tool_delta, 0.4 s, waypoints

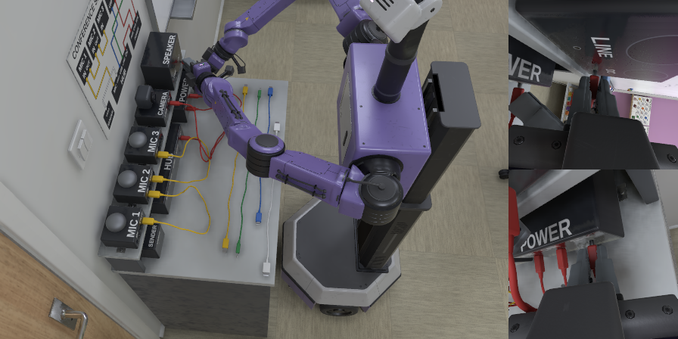R -202 1215 1070, -63 72 -31, 8 45 89, 11. L -232 1122 1061, -53 25 81, 3 -95 31, 11. Base. Camera 1271, -1 86 51, 100 1 0

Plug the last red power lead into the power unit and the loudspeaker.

R511501516500500500489 L511497515500500500489 B500500499
